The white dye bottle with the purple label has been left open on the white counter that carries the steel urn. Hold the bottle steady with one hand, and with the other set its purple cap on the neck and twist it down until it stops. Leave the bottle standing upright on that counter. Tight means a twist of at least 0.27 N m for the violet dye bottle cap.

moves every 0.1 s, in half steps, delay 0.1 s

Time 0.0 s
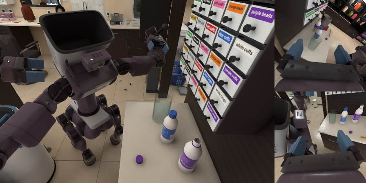C538 R412569365585529545547501412094e363633307 L534577447521525406407474473094e551636535

hold
R497492502 L497492502
R493476507499500498500e475478513 L493474507499500498500e499480498
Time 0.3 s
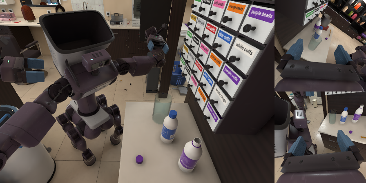C538 R412568365585529545547501412094e363633307 L534576447521525406407474472094e551635535

R490456511498500497500e461460524 L489452509496500498500e494462501
R488442512496500498500e459448528 L489438509496500498500e488448507
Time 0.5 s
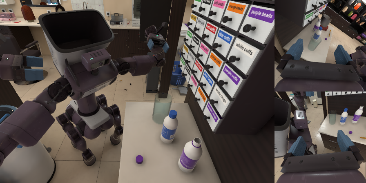C538 R411565366585529545547500412094e361631308 L534573447521524405407474473094e551634535

R496446505e466452528 L496446505499500498500e484448512
R504454495e467458527 L503454498e482450513
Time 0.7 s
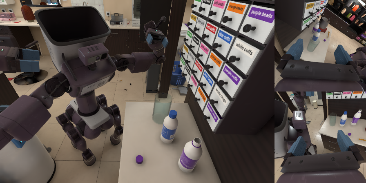C538 R410559368585528545547498412094e357625311 L532566449521523405407475473094e550628535

R506460494e470464528 L504460495501500502500e482452516
R506466494503500501500e468470529 L504468495e480458517
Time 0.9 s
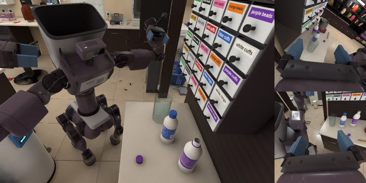C538 R410553367585529545547499412094e352618315 L533560448521523405407475473094e547620538

R510484489504502502500e470486528 L510488489504500502500e481474514
R512500488e480498517 L512504488
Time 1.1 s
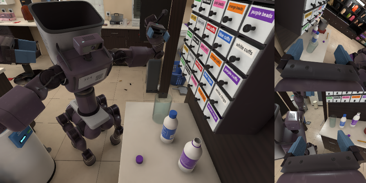C538 R411551366585528545547500412094e350617316 L533558448521524405407475473094e546618539

R507504493501500502500e491502505 L506506494
hold
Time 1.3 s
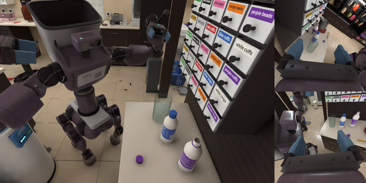C538 R412552365584529545547501412094e348617319 L535560447521525406407474472094e545618539

L498496501500500500500
hold
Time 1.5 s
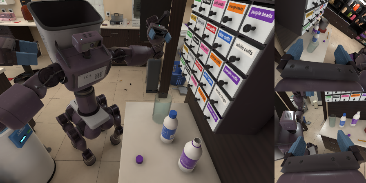C538 R412552365584529545547501412094e348617319 L535559446521525406407474472094e545617539

R506500499500502500500 L496494500498502501500
R526510489504504502500 L493494493496508505500
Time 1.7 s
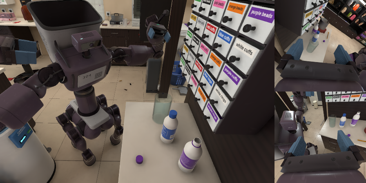C538 R412551365585529545546501411094e347617319 L534559447520525405407474473094e545617539

R546516479509506504500 L484486489491514508500
R563520473513510506500 L472480485489520509500
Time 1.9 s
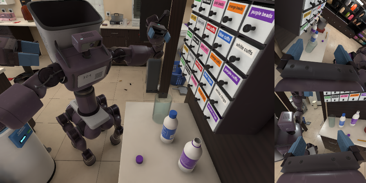C538 R416553364585529544545503411094e347617319 L533558446517524404407471476094e545617539

R578528466514512508500 L464474475488526512500
R587536463514514508500 L456470466491532515500
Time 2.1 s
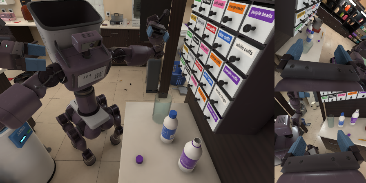C538 R425556360586529542541510409094e347617319 L529555443506520402407466488094e546617537

R592542459514516508500 L447466460493536516500
R592546459514516508500 L438462453497538514500
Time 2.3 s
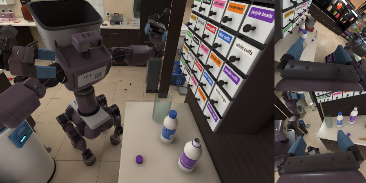C538 R434560356587530539536516408094e346616319 L524552439492517402408460500094e548613535

R591548460516516507500 L432462450498538513500
R591552460513516506500e513494494 L431464449502538511500
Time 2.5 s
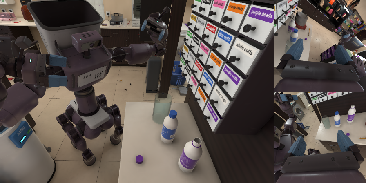C538 R444565352588530536531522407094e347615319 L517548434479516404411456512094e549605533

R589556461512518504500e519496493 L434468454507534507500
R587556465509518504500e525496491 L443472460509528506500
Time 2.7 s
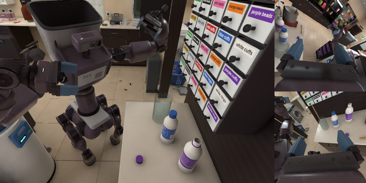C538 R451569349589530534527525407094e348615318 L512545430469517406414454520094e549600532

R581556467509516504500 L451478467509522506500e487412498
R574552471507514503500 L463484474508516505500
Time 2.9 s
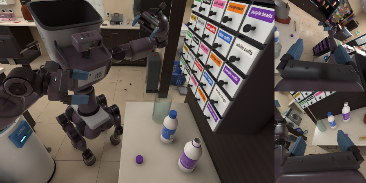C538 R462577344591530529519530407094e352615317 L505542425459520411418450527094e548586531

R566550473506514501500 L470488478507512503500
R562548476504514500500 L467488478508512502500e528494438
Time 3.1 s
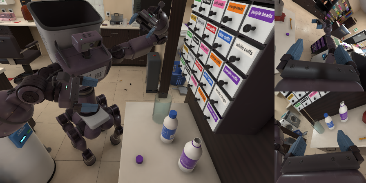C538 R469582342592530525515532406094e356616316 L502541423455521413419448529094e548582529

R562550476504514500500 L462488472510512501500e538504406
R565552476503514501500 L455488465513514502500e535498394
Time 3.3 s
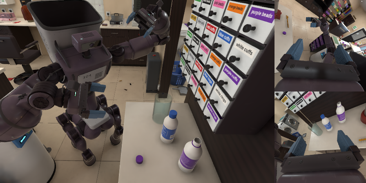C538 R475587339593530521511533406094e359618315 L499540420451524416421447531094e552582519

R570560473502514499500 L445488456518516503500e527482387
R576566472501516497500 L435486451523516502500e517468379
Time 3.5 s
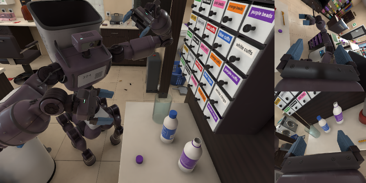C538 R482593337594530517506534406094e364621315 L493538416446528421424444532094e555581508

R579572472499516498500 L431488446524514501500
R579572472496516498500 L433494445526512500500
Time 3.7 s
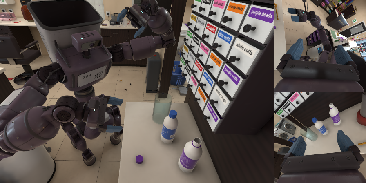C538 R490600334595529512502534406094e371626315 L486537410442534426426440531094e556576495

R579574475495514496500 L436500446529508501500
R579574475491512494500 L436504443530504503500
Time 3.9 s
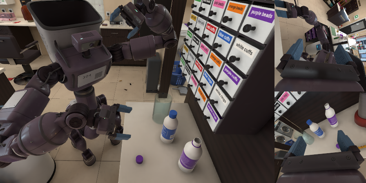C538 R499608331596528507497532405094e377631316 L480537404439541432427437527094e555572483

R579576475489512493500 L441510438532500502500
R578576478486510492500 L445516438531498500500
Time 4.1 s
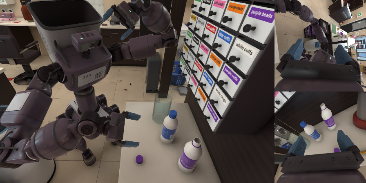C538 R505614329596526503495530405094e380634317 L475538399438546436428434522094e554569478

R576574479482508490500 L452520441531496500500
R575570480479504489500 L458522444529494501500
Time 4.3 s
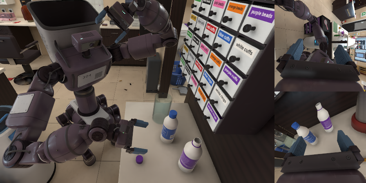C538 R513621327597523499493525403094e386640320 L469539393439553442428432514094e551565469

R569564483478502490500 L466524448524492501500
R563556487477500493500 L473524456521492499500
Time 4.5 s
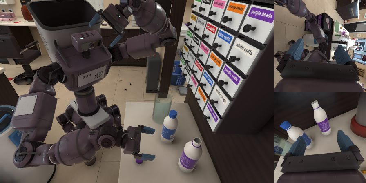C538 R520629325598519497493518402094e392645322 L465542387440559446428431505094e547562461

R550546490478498495500 L480522463518492498500
R541536491480496494500e527492502 L484518467516492499500
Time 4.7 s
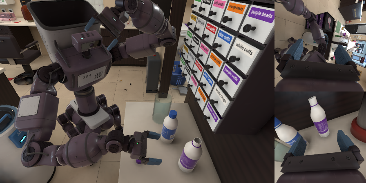C538 R528635323599516495494508401094e398649325 L462545381442564450428431496094e543560454

R531526493485496495500e520488497 L489516474512494500500
R520516495489496497500e512490497 L493512481507496500500
